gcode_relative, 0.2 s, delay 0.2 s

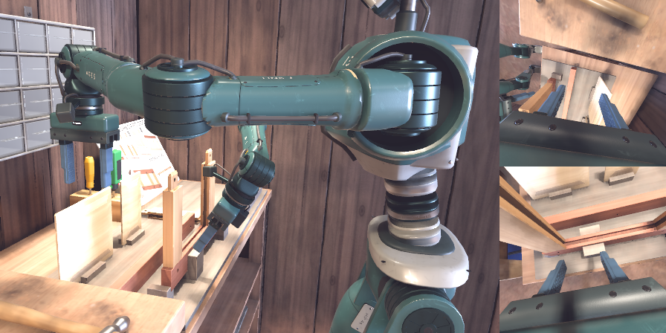R 403 10 885, 54 -1 -84, 0 -100 2, 64. L 580 180 1055, 0 0 -100, 100 0 0, 64. Base. Camera 142 851 1279, 19 -95 -24, -98 -20 5

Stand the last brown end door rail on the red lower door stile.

T1 G91 G1 X18.2 Y-19.1 Z5.8 A-0.8 B7.8 C-0.5 S63.7
